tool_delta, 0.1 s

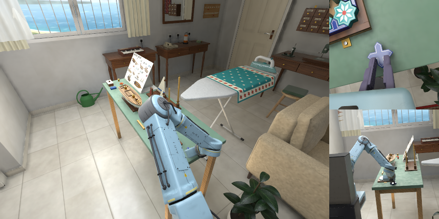R 161 697 587, -27 79 55, 90 0 44, 16. Base. Camera 723, 0 58 82, 100 0 0

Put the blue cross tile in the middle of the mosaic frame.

R501500498500500500496 B500500500
